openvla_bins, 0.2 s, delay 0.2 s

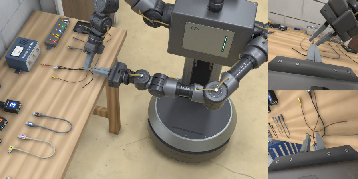R -205 -103 1703, -32 86 40, 24 -33 91, 20. L -167 -85 1703, -96 -21 16, 27 -77 58, 0. Camera 1358, 0 -60 -80

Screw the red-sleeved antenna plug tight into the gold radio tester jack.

100 123 131 146 133 122 47 128 128 128 128 128 128 7
